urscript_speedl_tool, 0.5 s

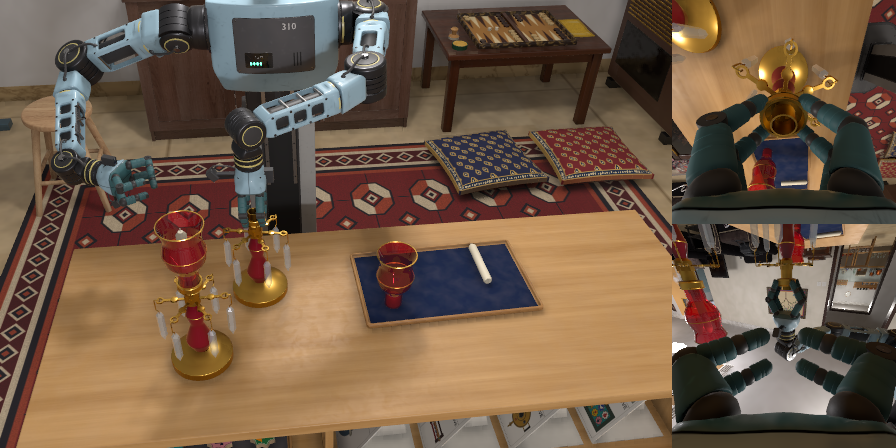R -404 861 1218, 95 1 -31, 31 0 95, 24, tips 19 -20 109, 19 20 109, -19 20 109, -19 -20 109. L -175 895 1152, 1 100 1, -4 -1 100, 30, tips 20 22 130, 19 -24 131, -19 -23 130, -19 22 130. Base. Camera 1118, 0 62 78, 100 -1 0

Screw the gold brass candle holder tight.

speedl(in_tool([0.000, 0.000, 0.000, 0.00, 0.00, 0.00]), a=5) # right
rq_move(202) # right
set_thumb([0.000, 0.000, 0.000]) # right
set_index([0.000, 0.000, 0.000]) # right
set_middle([0.000, 0.000, 0.000]) # right
set_ring([0.000, 0.000, 0.000]) # right
speedl(in_tool([0.000, 0.000, 0.000, 0.00, 0.00, 0.08]), a=5) # left
rq_move(220) # left
set_thumb([0.000, 0.000, 0.000]) # left
set_index([0.000, 0.000, 0.000]) # left
set_middle([0.000, 0.000, 0.000]) # left
set_ring([0.000, 0.002, 0.000]) # left
set_base([0.000, 0.000, 0.000])
